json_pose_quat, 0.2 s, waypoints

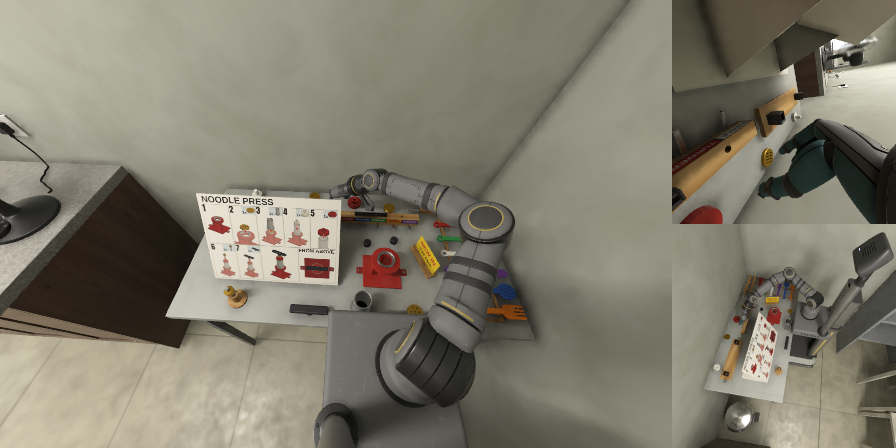R 589 183 112, 52 5 -86, -8 100 1, 29, tips 13 10 106, 13 67 108, 5 37 61. Base. Head 3 54. Camera 13 162 737, 59 3 -81, 5 -100 0
{"arm": {"position": [0.589, 0.183, 0.112], "rotation": [0.269, -0.037, 0.962, 0.014], "gripper": 0.029, "thumb": [0.013, 0.010, 0.106], "index": [0.013, 0.067, 0.108], "middle": [0.005, 0.037, 0.061]}, "base": [0.000, 0.000, 0.000], "head": [0.051, 0.944]}

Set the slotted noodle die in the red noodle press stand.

{"arm": {"position": [0.616, 0.203, 0.097], "rotation": [0.286, -0.008, 0.958, 0.006], "gripper": 0.046, "thumb": [0.013, 0.000, 0.105], "index": [0.012, 0.080, 0.106], "middle": [0.005, 0.037, 0.063]}, "head": [0.049, 0.942]}
